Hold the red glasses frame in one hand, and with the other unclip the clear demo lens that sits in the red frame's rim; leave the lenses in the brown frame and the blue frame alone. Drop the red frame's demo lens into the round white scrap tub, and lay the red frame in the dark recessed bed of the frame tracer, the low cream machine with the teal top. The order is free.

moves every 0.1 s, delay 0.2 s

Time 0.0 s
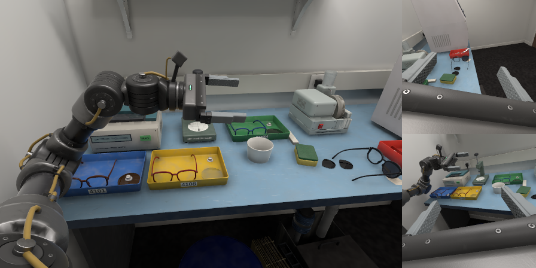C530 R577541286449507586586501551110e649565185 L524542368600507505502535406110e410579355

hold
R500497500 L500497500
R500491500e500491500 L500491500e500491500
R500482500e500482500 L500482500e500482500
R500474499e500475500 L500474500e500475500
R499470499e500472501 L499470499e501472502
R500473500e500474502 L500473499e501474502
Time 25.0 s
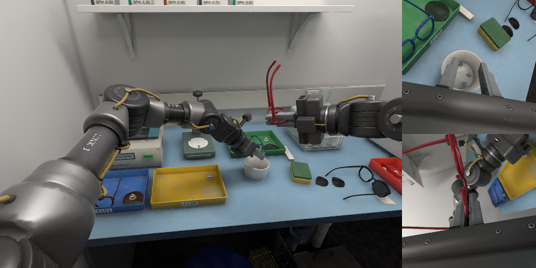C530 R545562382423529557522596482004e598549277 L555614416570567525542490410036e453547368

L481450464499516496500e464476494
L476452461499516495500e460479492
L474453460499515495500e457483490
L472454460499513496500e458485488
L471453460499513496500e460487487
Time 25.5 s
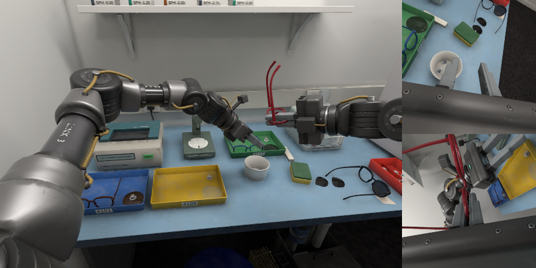C530 R545562382423529557522596482004e598549277 L547592402578562506517488402036e436537365

L472453462499513496500
L473451462499513495500
L480450463499514494500
L490449463498517493500
L506457469498515494500
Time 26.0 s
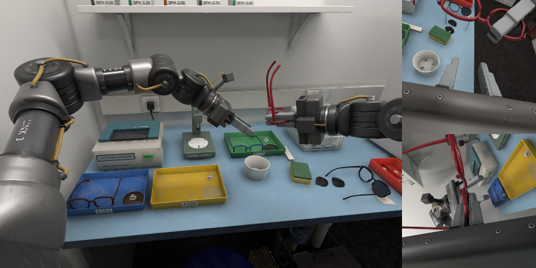C530 R545562382423529557522596482004e598549277 L534569383582556490496487401036e419532358

L521471480499510496500
L530485489
L530492493
L525494495e520490503
L517495496
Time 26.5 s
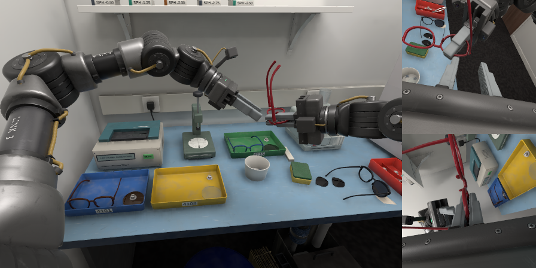C530 R545562382423529557522596482004e598549277 L540554373583550475479486403036e425528359

L510497498
L505498499
hold
L500500500
hold
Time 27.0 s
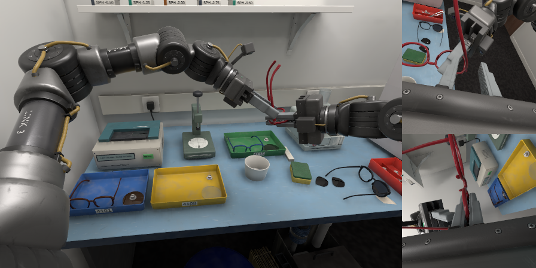C530 R545562382423529557522596482004e598549277 L546552372583550475479486403036e429525360

L500500499500500500464
hold
hold
L500500500
hold
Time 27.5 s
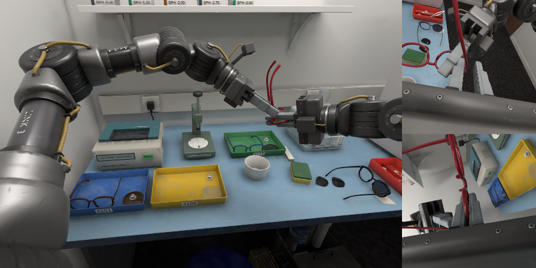C530 R545562382423529557522596482004e598549277 L546552371583550475479486403004e429526360

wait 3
R500500500500501500519
hold
R500500500500500500500
hold
hold
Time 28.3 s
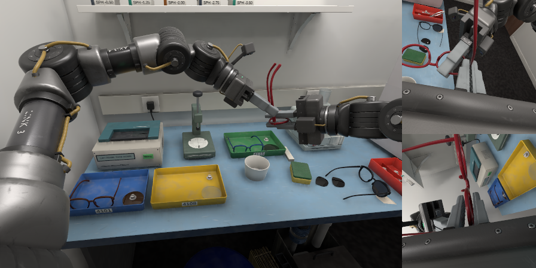C530 R545562382423529557522596481023e598549277 L546552371583550475479486403002e429526360

hold
L496501503
L490503507
L481506514
L473510520
L469512524500497501500
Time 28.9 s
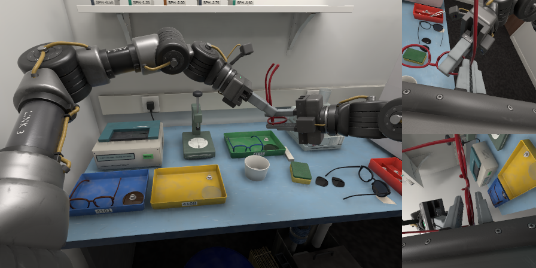C530 R545562382423529557522596482023e598549277 L544553373583550475479486403002e427527360

L468514526499492505500
L466515528499484509500
L464519532499475514500
L458522537499470515500
L453523541499469515500e482495490
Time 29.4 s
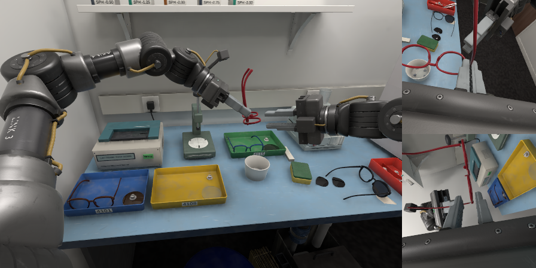C530 R545562382423529557522596481023e598549277 L529560385582556486494484402002e417529356

L449524544499470513500e483498491
L448523544499472511500e485501493
L447522543499474509500e486505494
L447519542499475507500e487506495
L446518542500475506500e488507495
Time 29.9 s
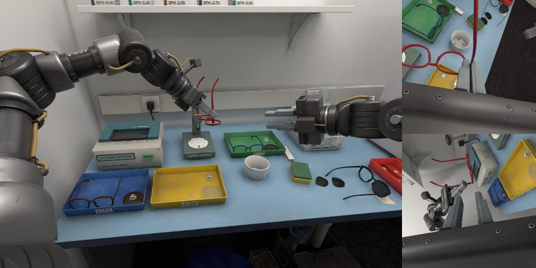C530 R545562382423529557522596482023e598549277 L506571405567572521543485411002e409530353

L446517541501475506500
L445518541501475506500
L445517540501475505500
L444518540501474504500
L444517540502474504500
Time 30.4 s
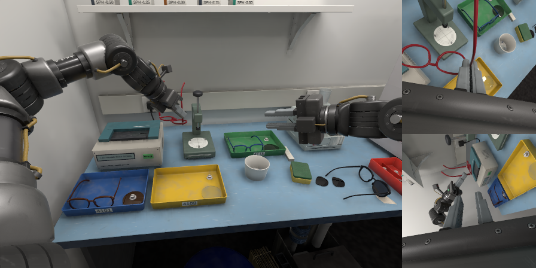C530 R545562382423529557522596482023e598549277 L480580425546577543576491436002e404533351

L443519539503471504500
L444520538504469503500e502514505
L449522533505468503500
L458523527506469502500
L472520518506473502500
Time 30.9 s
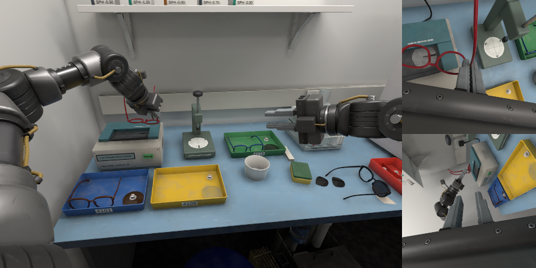C530 R545562382423529557522596482023e598549277 L453589443518577561597496476002e404539352

L484517510505479502500
L494510504504487501500
hold
L500501499501498500500
L500500499
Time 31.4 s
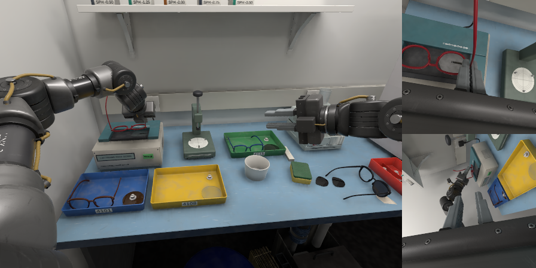C530 R545562382423529557522596481023e598549277 L442597449493573568599499511002e408541355

hold
L501499500
hold
hold
L501498499
